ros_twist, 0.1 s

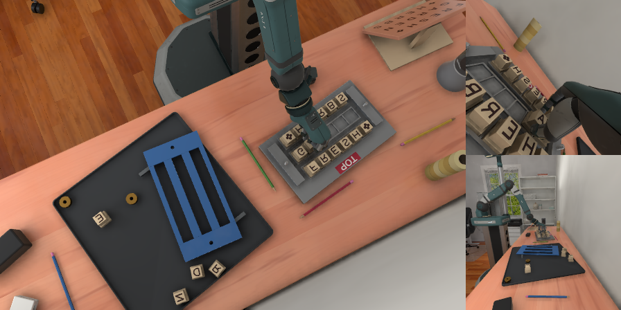R -31 593 810, 5 14 -99, -23 97 13, 13, tips 15 25 124, 15 63 125, 6 43 70. Base. Camera 284 768 1849, -10 -22 -97, -90 44 0

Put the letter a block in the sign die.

twist: {linear: {x: -0.003, y: 0.009, z: -0.021}, angular: {x: -0.31, y: -0.04, z: 0.00}}
gripper: {position: 0.000}
thumb: {thumb_x: 0.000, thumb_y: 0.000, thumb_z: 0.000}
index: {index_x: 0.000, index_y: 0.000, index_z: 0.000}
middle: {middle_x: 0.000, middle_y: 0.000, middle_z: 0.000}
cmd_vel: {linear: {x: 0.000, y: 0.000}, angular: {z: 0.00}}
